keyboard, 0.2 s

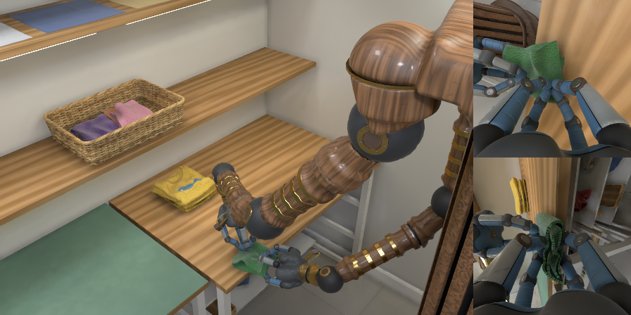R 63 1183 1129, -67 37 64, -29 66 -69, 13, tips 0 -15 179, 19 1 178, 0 17 177, -10 -8 175. L -3 1161 1188, 23 95 -21, -94 16 -30, 7, tips 0 13 179, 13 0 179, 0 -14 179, -11 0 178. Base. Camera 1196, -2 55 83, 100 3 0

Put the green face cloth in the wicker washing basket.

R> x13 L> a9 r11 s3 i1 q1 z23 thumb 0 12 0 index 12 0 0 middle 1 -11 0 ring -13 0 0
